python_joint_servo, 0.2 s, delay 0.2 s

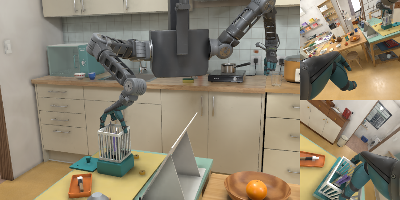R joints 106 40 -131 84 -86 99 -25, 525 -378 208, -6 0 -100, -48 -88 3, 96, tips 15 -10 124, 23 108 123, 7 106 125, -10 43 56. L joints -17 147 -116 120 49 84 23, -17 546 332, -2 -17 -98, -99 17 0, 23, tips 15 -20 124, 15 -73 125, 7 -43 74, -10 -40 66. Torso joints 387. Base. Camera 1837 -310 644, -97 7 -23, 8 100 -3
right.servo_j([1.855, 0.696, -2.278, 1.468, -1.509, 1.723, -0.428])
right.gripper.move(0.096)
right.move_thumb(0.015, -0.010, 0.124)
right.move_index(0.023, 0.108, 0.123)
right.move_middle(0.007, 0.106, 0.125)
right.move_ring(-0.010, 0.043, 0.056)
left.servo_j([-0.303, 2.558, -2.018, 2.086, 0.863, 1.470, 0.405])
left.gripper.move(0.023)
left.move_thumb(0.015, -0.020, 0.124)
left.move_index(0.015, -0.073, 0.125)
left.move_middle(0.007, -0.043, 0.074)
left.move_ring(-0.010, -0.040, 0.066)
torso.move(0.387)
base.move(0.000, 0.000, 0.000)

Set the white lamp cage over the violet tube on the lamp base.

right.servo_j([1.861, 0.729, -2.275, 1.517, -1.533, 1.699, -0.396])
right.gripper.move(0.087)
right.move_thumb(0.015, 0.004, 0.127)
right.move_index(0.023, 0.100, 0.126)
right.move_middle(0.007, 0.096, 0.127)
right.move_ring(-0.010, 0.042, 0.057)
left.servo_j([-0.304, 2.560, -2.018, 2.085, 0.863, 1.472, 0.406])
left.move_middle(0.007, -0.043, 0.073)
